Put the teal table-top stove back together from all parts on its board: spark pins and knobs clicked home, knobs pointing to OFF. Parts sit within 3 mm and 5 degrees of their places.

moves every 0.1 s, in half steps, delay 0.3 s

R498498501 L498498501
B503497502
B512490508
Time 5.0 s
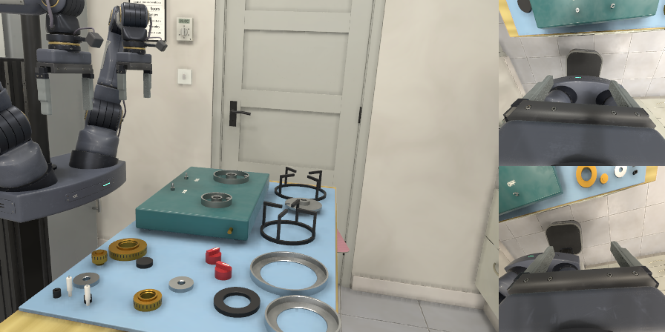C514 R400527471500600500466500406110e323466487 L416525551500600500466500406110e386464623

B524480516
B534472522
B541467526
B544464528
B542466527
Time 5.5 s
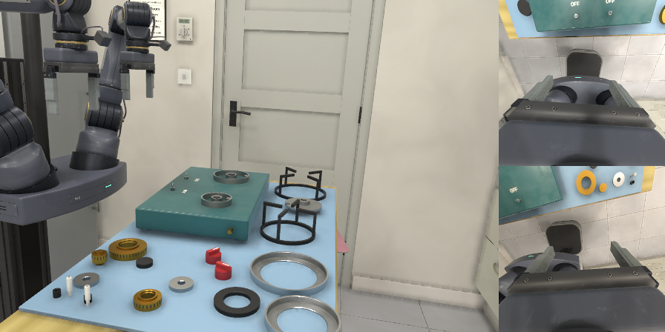C514 R407526466500600500469500405110e329466481 L420524546500600500469500405110e388464618

B536470523
B528477518
B516487511
hold
R494496509
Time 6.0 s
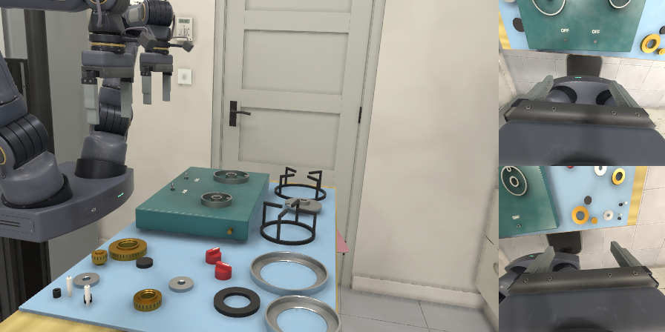C514 R433527448500600500478500402110e353466456 L438525529500600500478500402110e398464598

hold
hold
L503502498
hold
hold
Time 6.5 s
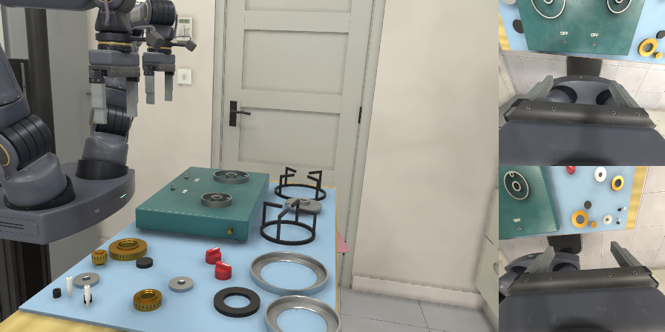C514 R435526447500600500479500402110e357466452 L439524528500600500480500402110e400464596

R510504503500496500460 L499506516500502500460
R526514502500492500460 L500514532500506500460
R550530501500488500460 L506526557500512500460
R571544504500482500460 L508536580500516500500
R584556504499476498460 L510544598500518500460
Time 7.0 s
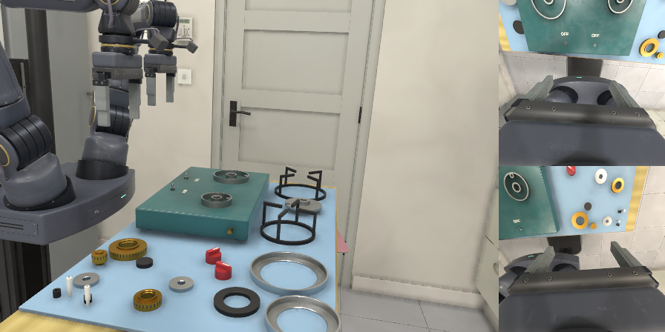C514 R437528447500600500481500402109e358466451 L440526530500600500478500402110e400464596

R593562503499474498460 L510550608500522500462
R596564504500474500461 L508552609500522500500
R597568502500474500500 L508554612502522499500
R596570504500474497500 L510554611502522499500
R593566503500474497500 L509552606500522500500
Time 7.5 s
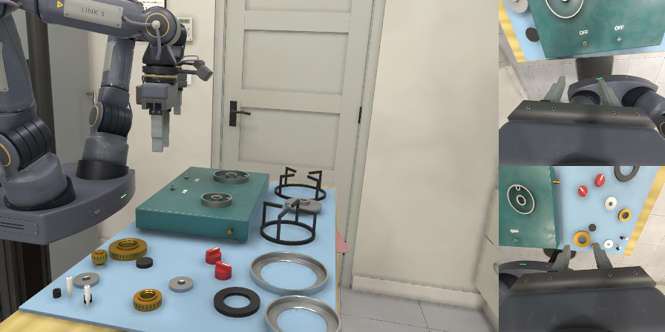C514 R459542447499600500501500400037e379469444 L442537554500600500462500408055e390467609

R592568501499474498500 L508552605500522500500
R592570501499476498500 L509552599502520499500
R592572501499476498500 L508548587502518499500
R590574500499476498500 L507540569502514499500e498500501
R588576499500476497500 L503528547502510499500
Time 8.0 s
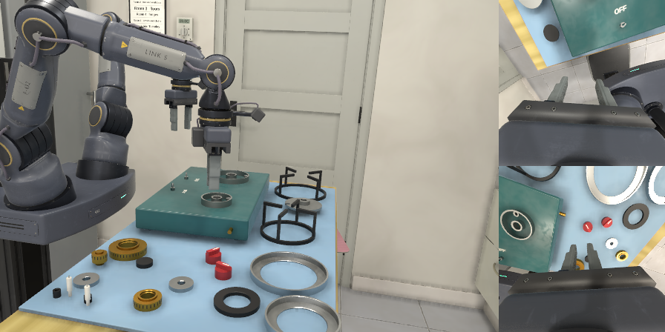C514 R486561448499600500526500403020e408482441 L445553584500600499444499417053e378471616

R579576501500478497500 L501518526
R563568499499484498500 L499508513502502499500
R546558499499488498500
R526540499499492498500
R512526499
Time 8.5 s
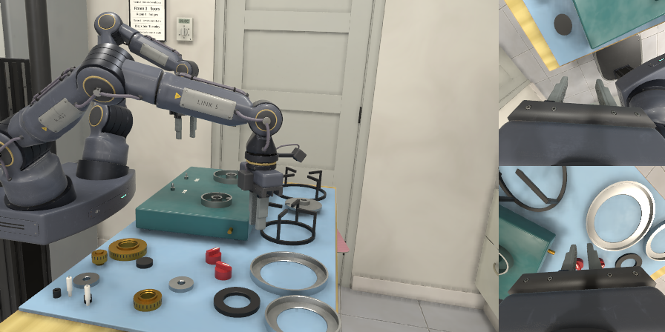C514 R509583449499600500546501411020e431504444 L446562598500600500436500423053e377471616

R503512500
R499502498
hold
hold
hold
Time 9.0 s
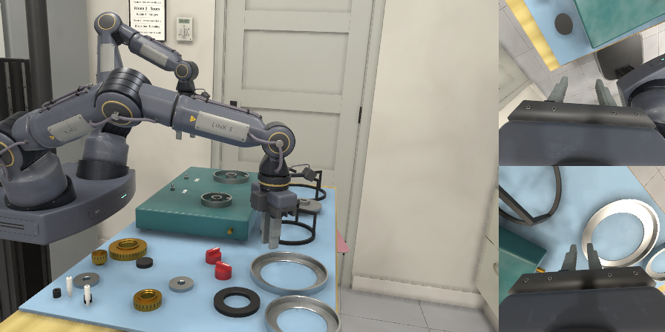C514 R515591449500600500550500413020e438515447 L446562598500600500436500424053e377471616

hold
hold
R496496501
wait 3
R499512498502498499500
R498526497
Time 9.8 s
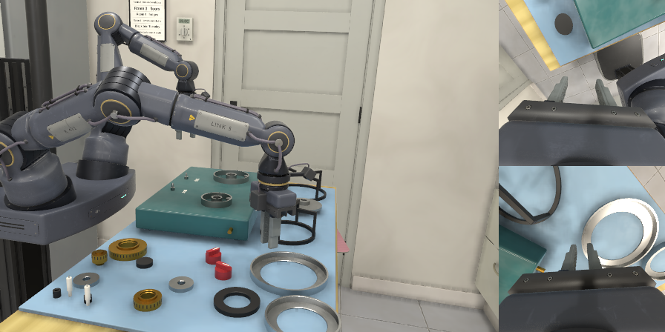C514 R514591449500600500550500413020e438514447 L446562598500600500436500423053e377471616

R498528497
R496524498
R497516500 L497498500
R497508500
R499502498
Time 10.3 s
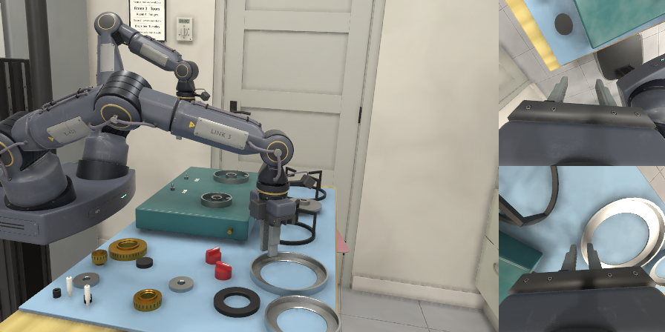C514 R515596448500600500550500414020e439516446 L447562598500600500436500423053e377471616

hold
hold
R498498501500500500481
hold
hold
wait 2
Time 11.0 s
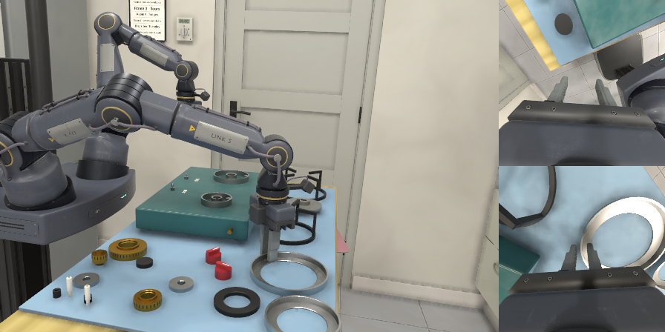C514 R515598448500600500550500414020e439517446 L446562598500600500436500423053e377471616

hold
hold
hold
R497484500
R495464503
R493434517e490470502
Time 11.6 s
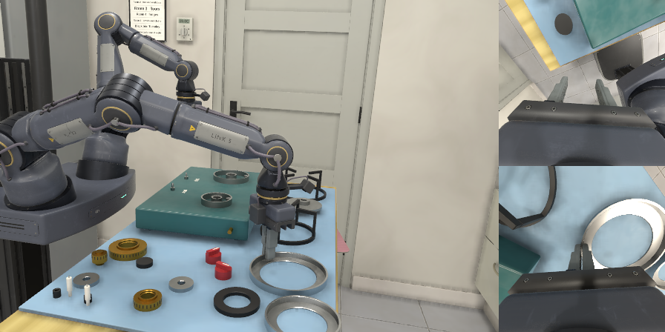C514 R515598448500600500550500414003e439517446 L446562598500600500436500423053e377471616

R488412535
R481408563
R473422587
R469440602
R466454612
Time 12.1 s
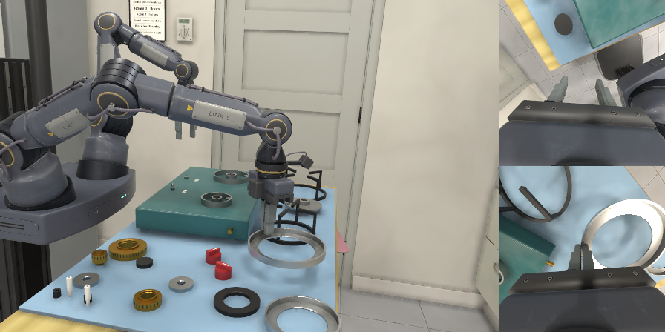C514 R513585452500600500550500414003e436510447 L446562598500600500436500423053e377471616

R464468616
R464478619
R464486616
R465490620e503488547
R464496619
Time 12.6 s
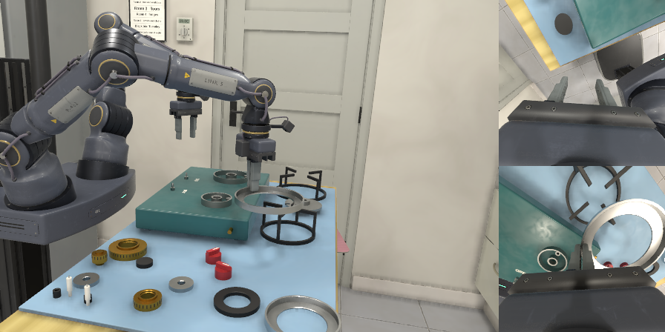C514 R504570484500600500550500414003e432496457 L446562598500600500436500423053e377471616

R463500621
R463504621
R463506621
R464510616
R463512617
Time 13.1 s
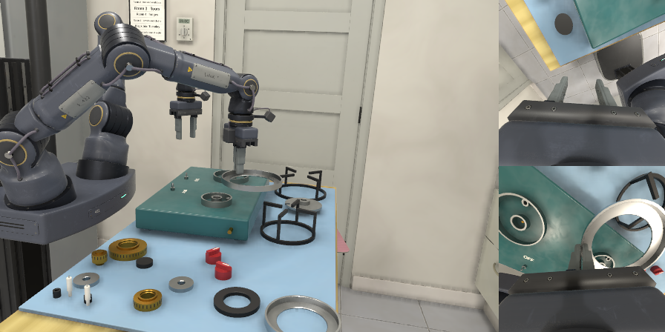C514 R494569517500600500550500414003e432493471 L446562598500600500436500423053e377471616

R464516616
R466518612
R470518597
R474516577
R482514552e503524535
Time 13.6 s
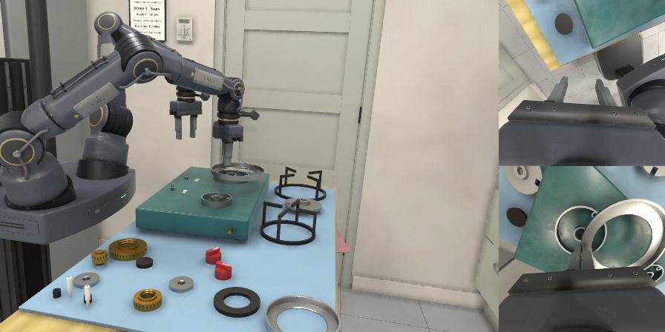C514 R485573550500600500550500414003e434495491 L446562598500600500436500423053e377471616

R489510530
R495506511
hold
hold
hold
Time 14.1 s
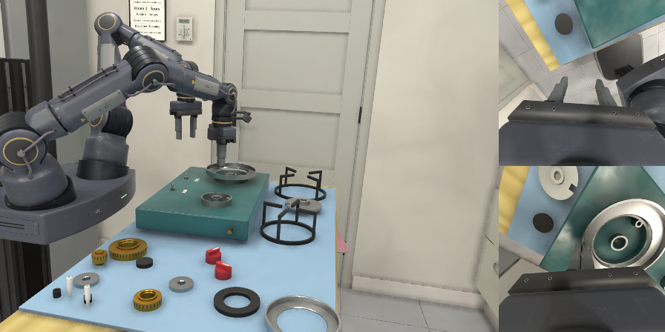C514 R480577567500600500550500414003e434502505 L447562598500600500436500423053e377471616

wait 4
R498498497
R498502497499500498500
R498506497
R497508500
R499508498
R499508498
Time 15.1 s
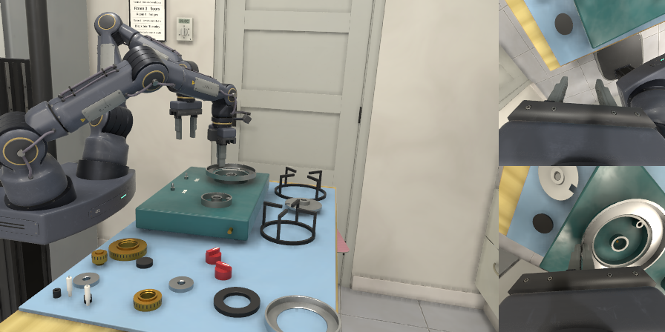C514 R480578566500600500550500414003e434502505 L446562598500600500436500423053e377471616

R499508498
R498508497
R498506497
R497506500
R497506500
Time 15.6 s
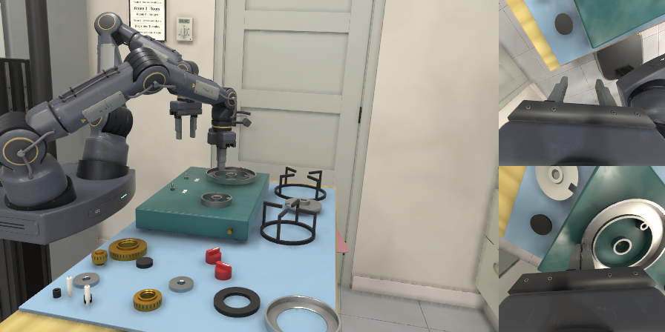C514 R480581566500600500550500414003e434503505 L446562598500600500436500423053e377471616

hold
hold
R498500497500500500511
hold
hold
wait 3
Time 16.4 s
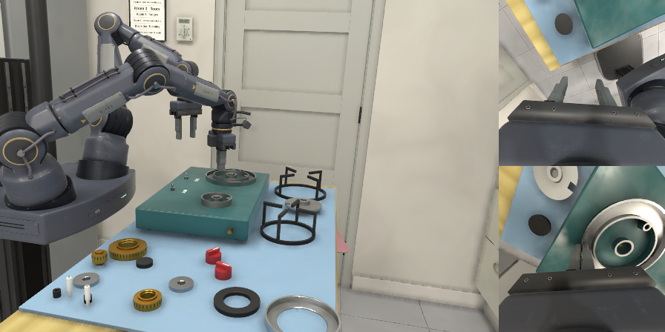C514 R480582566500600500550500414003e435504505 L446562598500600500436500423053e377471616

R497490500
R497476500
R501464487502500499506
R508458463500502497500
R518464431502504496500
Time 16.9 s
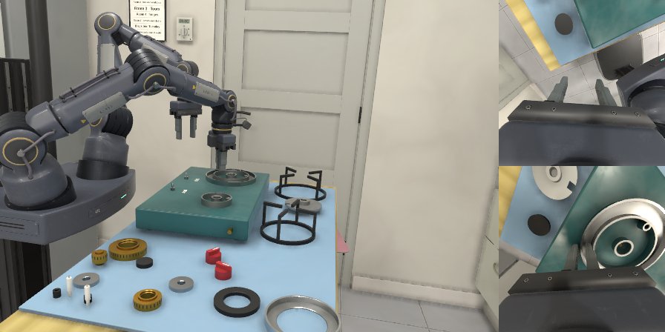C514 R480583566500600500550500414014e435503505 L447562598500600500436500423053e377471616

R524476405504506495500
R528486387504508495500
R530494383503508493500
R531500380503508493500
R529502382503508493500
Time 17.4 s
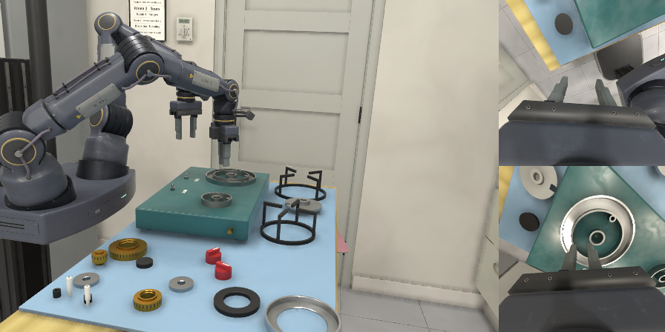C514 R484573552503600501548500412020e433495494 L446562598500600500436500423053e377471616

R529502382503508493500e488492420
R531504380503508493500
R530506383503506493500
R530508383503506493500
R531508380503508493500
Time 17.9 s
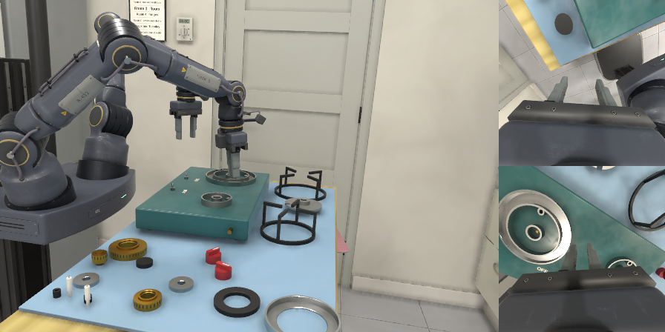C514 R493574520510599504541500409020e430490471 L446562598500600500436500423053e377471616

R531508380503508493500
R529510384503508493500
R530512383501508492500
R529512384501508492500
R530512383503508493500
